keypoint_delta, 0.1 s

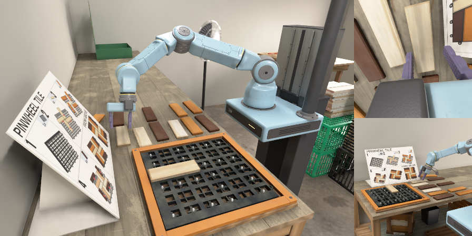R -190 406 765, 1 91 -42, -95 -12 -28, 56. Base. Camera 1304, 0 44 90, 100 0 0

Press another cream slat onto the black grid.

R501501497500501501500501501 B500500500
